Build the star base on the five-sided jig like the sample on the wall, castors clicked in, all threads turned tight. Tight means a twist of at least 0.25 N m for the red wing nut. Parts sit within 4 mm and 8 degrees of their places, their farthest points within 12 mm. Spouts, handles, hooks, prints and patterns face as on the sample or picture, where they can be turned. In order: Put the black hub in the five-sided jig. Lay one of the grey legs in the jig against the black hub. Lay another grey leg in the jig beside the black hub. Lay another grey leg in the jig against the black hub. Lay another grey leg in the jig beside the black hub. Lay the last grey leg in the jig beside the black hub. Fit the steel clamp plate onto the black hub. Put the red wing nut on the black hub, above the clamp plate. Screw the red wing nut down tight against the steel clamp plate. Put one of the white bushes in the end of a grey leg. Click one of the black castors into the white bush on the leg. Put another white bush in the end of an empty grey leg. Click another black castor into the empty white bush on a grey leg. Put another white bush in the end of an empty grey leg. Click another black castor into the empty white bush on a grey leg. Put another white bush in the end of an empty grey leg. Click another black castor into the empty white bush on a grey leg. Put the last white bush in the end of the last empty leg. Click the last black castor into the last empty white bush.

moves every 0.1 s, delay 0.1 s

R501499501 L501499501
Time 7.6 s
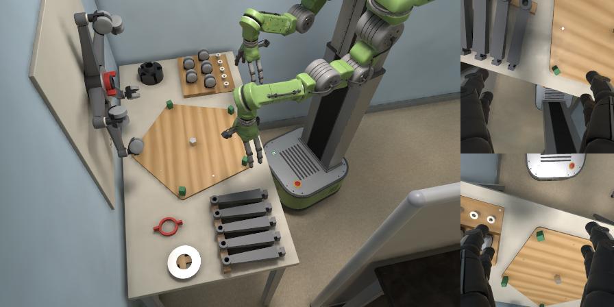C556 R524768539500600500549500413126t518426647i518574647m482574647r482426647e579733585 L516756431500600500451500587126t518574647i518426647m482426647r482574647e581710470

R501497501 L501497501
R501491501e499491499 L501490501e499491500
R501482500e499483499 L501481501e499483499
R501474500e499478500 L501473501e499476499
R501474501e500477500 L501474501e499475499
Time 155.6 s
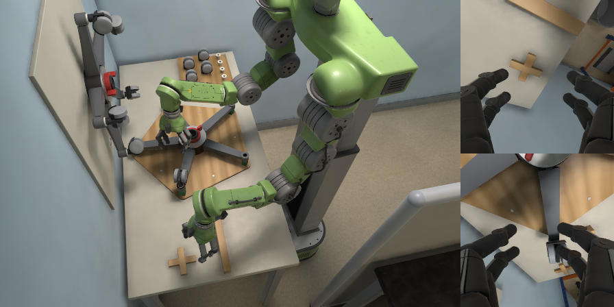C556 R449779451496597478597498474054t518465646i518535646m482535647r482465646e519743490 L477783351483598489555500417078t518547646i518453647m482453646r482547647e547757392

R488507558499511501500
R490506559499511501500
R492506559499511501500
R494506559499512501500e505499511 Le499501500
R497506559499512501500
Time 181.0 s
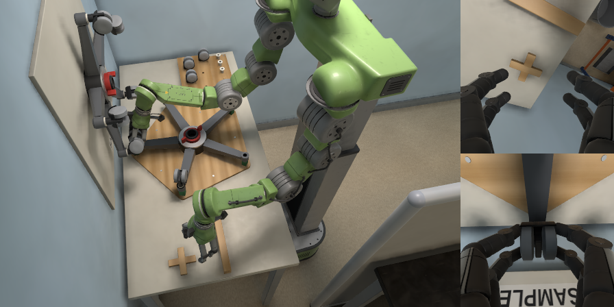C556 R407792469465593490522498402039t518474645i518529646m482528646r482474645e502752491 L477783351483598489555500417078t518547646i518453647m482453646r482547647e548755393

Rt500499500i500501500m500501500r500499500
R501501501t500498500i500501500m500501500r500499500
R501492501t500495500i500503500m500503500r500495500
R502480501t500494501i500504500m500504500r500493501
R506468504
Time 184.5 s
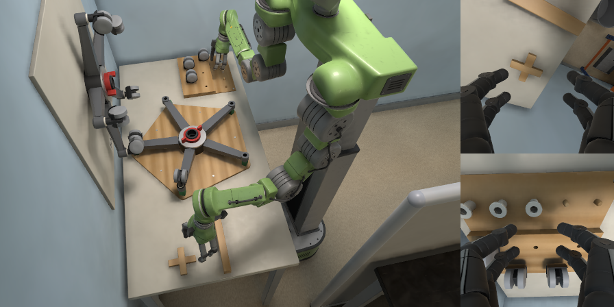C556 R488805597476597494520499402054t518465646i518535646m482535646r482465647e529753529 L477783351483598489555500417078t518547646i518453647m482453646r482547647e548755393

hold
hold
R501499499
R502500499t500502500i500498500m500498500r500503500
R503505497501500499500t500508500i500492500m500492500r500505500
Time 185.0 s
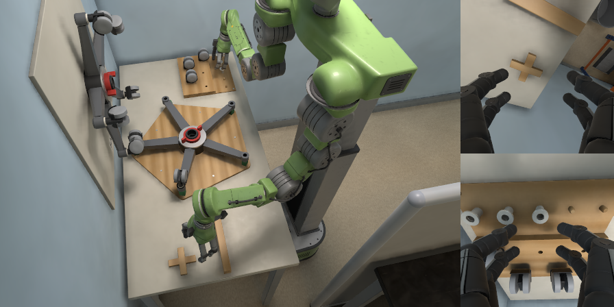C556 R489806598476597495520499402054t518465646i518535646m482535646r482465647e529753529 L477783351483598489555500417078t518547646i518453647m482453646r482547647e548755393

R503511495t500504500i500490500m500490500r500505500
R503517495t500504500i500496500m500496500r500505500
R502519497t500504500i500496500m500496500r500505500
R501515499t500501500i500499500m500499500r500501500
R501511499t500511497i500483495m500482495r500517495
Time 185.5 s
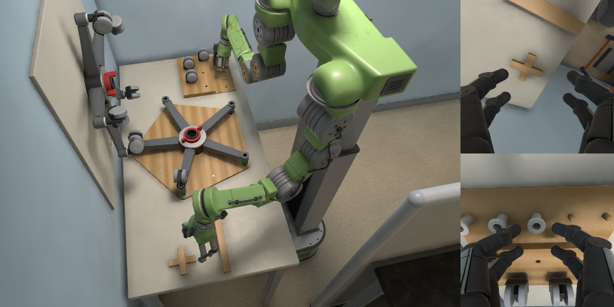C556 R490812596477597495520500402039t518472646i518527646m482528646r482472647e530755527 L477783351483598489555500417078t518547646i518453647m482453646r482547647e548755393

R501505500t500501500i500499500m500499500r500502500
Rt500509498i500488497m500488497r500513497
Rt500497501i500507502m500507502r500494502
Rt500497502i500506502
Rt500495502
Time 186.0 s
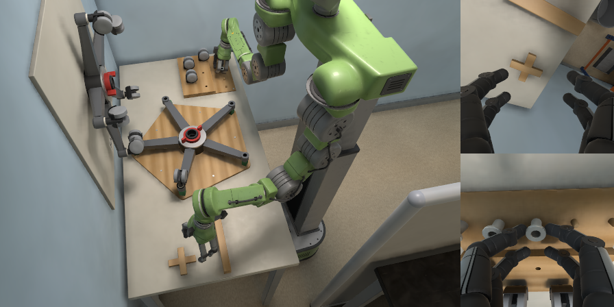C556 R490815596477597495520500402022t518480645i518517644m482517644r482482645e530755527 L477783351483598489555500417078t518547646i518453647m482453646r482547647e548755393

Rt500500501i500500501m500500501r500501501
Rt500508500i500492501m500492501r500509501
R501500500501499501500t500513500i500488500m500489500r500512500
Rt500507500i500494500m500494500r500505500
R501499499t500505498i500492497m500493497r500508497
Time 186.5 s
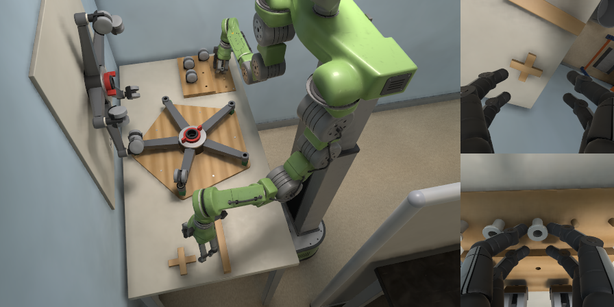C556 R490815597477597496521501402016t518485647i518516647m482516647r482484647e530755526 L477783351483598489555500417078t518547646i518453647m482453646r482547647e548755393

Rt500507497i500488496m500489496r500512496
Ri500490496m500491497r500510496
Rr500506498
R501498500
R501490499
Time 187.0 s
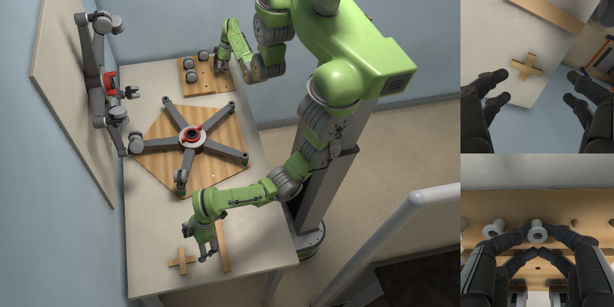C556 R490815596477597496521501402012t518486646i518514646m482508644r482494644e530755526 L477783351483598489555500417078t518547646i518453647m482453646r482547647e548755393

R500480498i500491497m500497499
R490472489r500503499
R479467478499500501500t500507497
R470467469i500490496m500496499r500504498
R466468465t500508497i500488495m500495498r500505498
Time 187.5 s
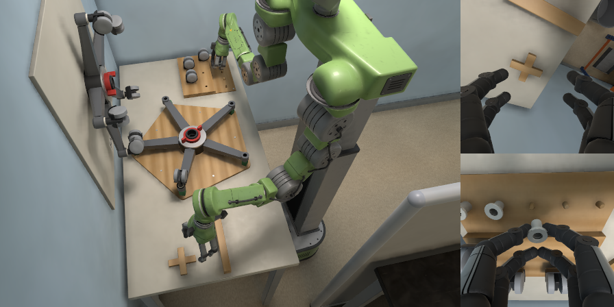C556 R484803591476597496521501402011t518487646i518514646m482507644r482494644e529754523 L477783351483598488555500417078t518547646i518453647m482453646r482547647e548755393

R464473462499500501500
R462478461t500509497i500487496m500494498r500506498
R461485460499500502500
R460491459
R460496458
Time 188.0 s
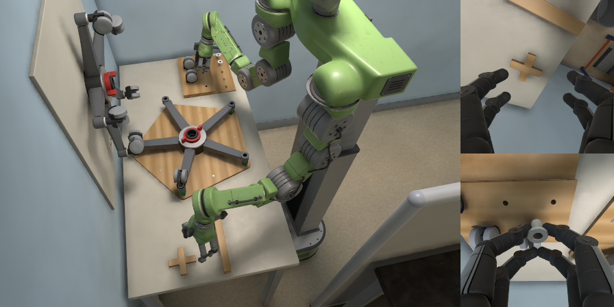C556 R466793573475597496520501402011t518487646i518514647m482507644r482494644e526754517 L477783351483598488555500417078t518547646i518453647m482453646r482547647e548755393

R459499458499500501500
R459500458499500502500
R459501458
R459501458499500502500
R460502459
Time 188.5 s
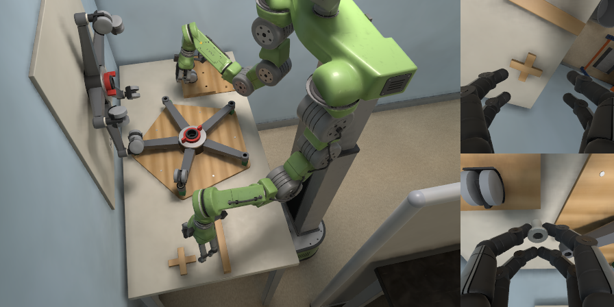C556 R445792552474596495520500402011t518487646i518514647m482506644r482494644e521755512 L477783351483598489555500417078t518547646i518453647m482453646r482547647e548755393

R464505462499500502500
R469506467
R477506476
R486505485
R494502493
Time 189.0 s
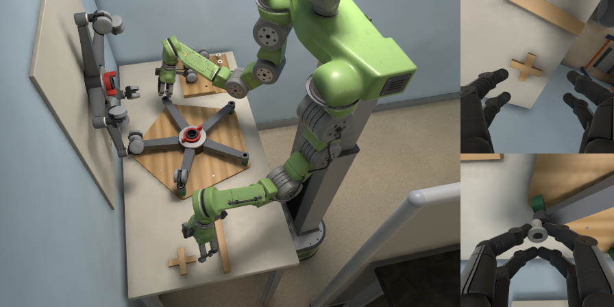C556 R427795534473596494520500402011t518487646i518514647m482506644r482494644e513755509 L477783351483598489555500417078t518547646i518453647m482453646r482547647e548755393

R498500498
hold
hold
R502500500497500500500
R502500500495500500500
